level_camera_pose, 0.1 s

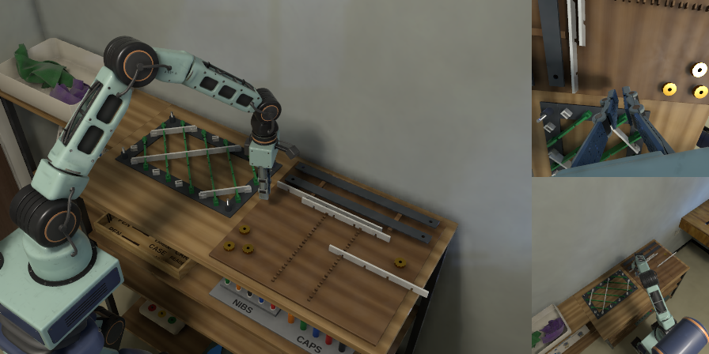R -5 1068 1116, 0 100 -1, -23 -1 -97, 12. Base. Camera 1147, 0 67 74, 100 0 0
R499767529500600499477499403012 B500500500

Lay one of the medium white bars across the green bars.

R509767521500600499471499404012
